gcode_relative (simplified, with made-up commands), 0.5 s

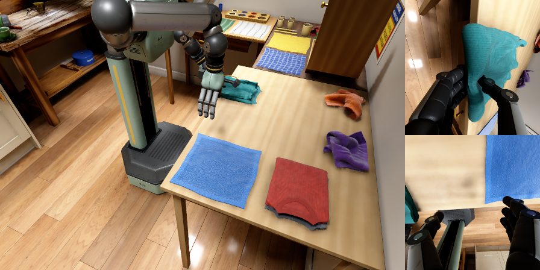R 480 -280 936, -1 0 -100, 0 -100 0, 112, tips 0 -66 145, 23 64 147, 0 64 147, -23 64 147. L 408 23 814, 65 -1 -76, 76 0 65, 6, tips 0 18 146, 23 -2 146, 0 -6 147, -23 -1 146. Base. Camera 735 -996 1508, -27 66 -70, 92 39 1

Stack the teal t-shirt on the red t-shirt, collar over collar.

T1 G91 G1 X0.0 Y0.0 Z0.0 A0.0 B0.0 C0.0 S111.9
T2 G91 G1 X1.4 Y0.0 Z15.1 A0.2 B0.9 C0.0 S0.0
T2 M100 (thumb) 0.0 -3.9 -2.3
T2 M100 (index) 0.0 2.0 -0.9
T2 M100 (middle) 0.0 2.3 -0.8
T2 M100 (ring) 0.0 1.8 -0.8
